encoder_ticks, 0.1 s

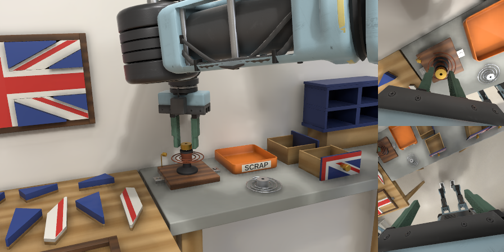R joints 131 0 -66 90 -72 112 -83, 361 59 376, 0 0 -100, 0 -100 0, 110. L joints 105 45 -85 65 85 -87 -10, 609 388 86, 0 0 -100, -50 -86 0, 34. Torso joints 434. Camera -129 503 317, 96 -16 -25, -17 -98 -4
3535,2044,1293,3070,1234,3327,1109,110,3245,2558,1084,2787,3015,1061,1932,34,434

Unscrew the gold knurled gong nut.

3535,2044,1294,3070,1234,3328,1109,110,3255,2562,1064,2794,3025,1073,1601,34,434
